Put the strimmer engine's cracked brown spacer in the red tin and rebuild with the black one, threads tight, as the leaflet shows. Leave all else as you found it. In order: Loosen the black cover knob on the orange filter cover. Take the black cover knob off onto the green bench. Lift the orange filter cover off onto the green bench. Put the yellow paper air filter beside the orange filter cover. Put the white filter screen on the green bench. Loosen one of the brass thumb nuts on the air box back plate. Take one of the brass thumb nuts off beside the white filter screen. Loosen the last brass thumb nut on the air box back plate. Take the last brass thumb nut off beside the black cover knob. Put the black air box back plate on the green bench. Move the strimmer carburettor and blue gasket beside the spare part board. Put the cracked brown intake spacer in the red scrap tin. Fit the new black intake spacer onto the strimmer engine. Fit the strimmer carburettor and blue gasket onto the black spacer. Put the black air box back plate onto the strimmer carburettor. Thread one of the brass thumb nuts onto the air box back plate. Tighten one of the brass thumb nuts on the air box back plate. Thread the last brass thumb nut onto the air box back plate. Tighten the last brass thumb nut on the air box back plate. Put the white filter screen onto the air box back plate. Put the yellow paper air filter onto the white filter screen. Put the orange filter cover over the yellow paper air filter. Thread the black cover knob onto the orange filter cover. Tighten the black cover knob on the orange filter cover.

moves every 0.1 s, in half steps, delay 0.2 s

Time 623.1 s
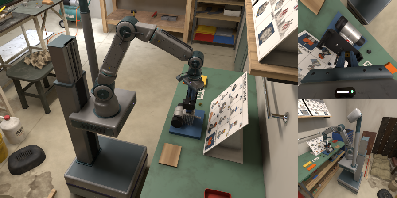C540 R553706501501600500459500591016e472617521

R498500498502620502500
R498500498500618502500
R498500498500618502500
R498500498500620502500
R498500498500620502500
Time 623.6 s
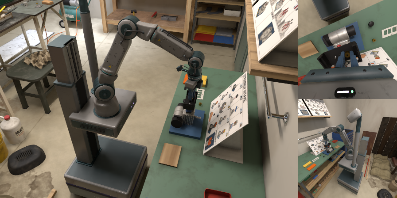C540 R553706501501600500562500578016e473617525

R498500498500618502500
R498500500500618502500
R498500500500618502500e509506528
R498500500500620502500
R500500500500620502500
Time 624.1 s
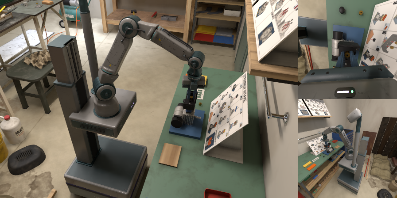C540 R553706501500600500598500481016e474618530

R500500498500618502500
R500500498500618502500
R500500498500620502500e513516536
R500500498500612502500
R500500498500596500500
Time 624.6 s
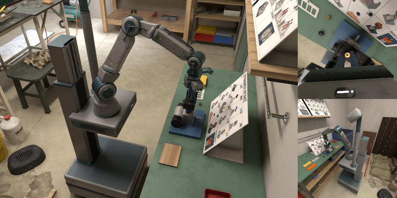C540 R553706501500600501528501404016e477621537

R500500498498568500500
R500500498498532500500
R500500498500508500500
hold
R500500498500500500500
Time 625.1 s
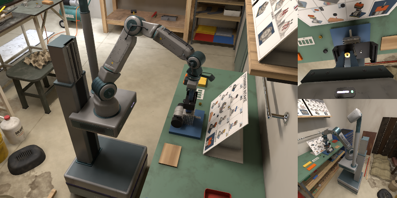C540 R553706501500600500467500405016e479624544

R500500498500500500510
R500500498500500500509
hold
hold
R496492502500480500500
R488478504500448500500
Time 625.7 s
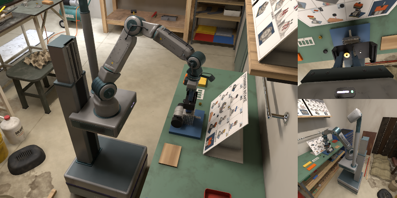C540 R553706501500600500467500406025e479624544

R486474504500418500500
R492486502500396500500
R498498500500386498500
R500500500500382498500
R498498500500382498500
